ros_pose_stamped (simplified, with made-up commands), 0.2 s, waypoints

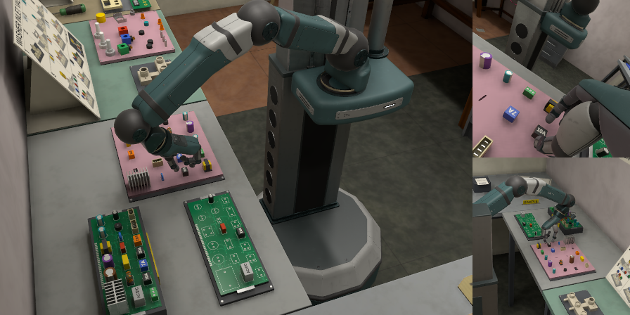R 168 -489 44, -21 0 -98, 0 100 1, 14, tips 15 26 124, 15 67 126, 6 43 74. Base. Camera 1090 -664 909, -70 24 -67, 33 95 0
pose: {position: {x: 0.1678, y: -0.4892, z: 0.0442}, orientation: {x: 0.001, y: -0.995, z: -0.003, w: 0.104}}
gripper: {position: 0.0136}
thumb: {thumb_x: 0.0150, thumb_y: 0.0264, thumb_z: 0.1242}
index: {index_x: 0.0154, index_y: 0.0667, index_z: 0.1257}
middle: {middle_x: 0.0063, middle_y: 0.0432, middle_z: 0.0743}
base: {forward: 0.0000, left: 0.0000, turn_left: 0.000}

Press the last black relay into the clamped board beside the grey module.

pose: {position: {x: 0.1668, y: -0.4890, z: 0.0318}, orientation: {x: 0.002, y: -0.995, z: -0.001, w: 0.104}}
gripper: {position: 0.0071}
thumb: {thumb_x: 0.0150, thumb_y: 0.0304, thumb_z: 0.1242}
index: {index_x: 0.0154, index_y: 0.0607, index_z: 0.1257}
middle: {middle_x: 0.0062, middle_y: 0.0433, middle_z: 0.0745}
